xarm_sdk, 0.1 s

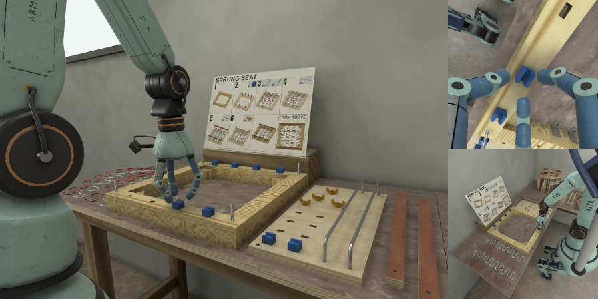R 251 -7 69, 2 0 -100, 100 -1 2, 37, tips 0 -26 146, 23 13 147, -23 13 147. Base. Camera -200 -458 283, 81 56 -18, 56 -83 -4
arm.set_servo_cartesian([251.2, -7.3, 69.1, 178.9, -0.2, 89.1])
arm.set_gripper_position(221)
arm.move_thumb(0.0, -26.1, 146.3)
arm.move_index(23.2, 13.4, 146.7)
arm.move_middle(-23.1, 13.3, 146.7)
base.move(0.0, 0.0, 0.0)

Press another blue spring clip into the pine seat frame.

arm.set_servo_cartesian([253.1, -38.6, 90.1, 179.4, 0.1, 89.1])
arm.set_gripper_position(219)
arm.move_thumb(0.0, -26.7, 146.3)
arm.move_index(22.9, 13.3, 146.7)
arm.move_middle(-23.1, 12.7, 146.8)
base.move(0.1, 0.0, 0.0)
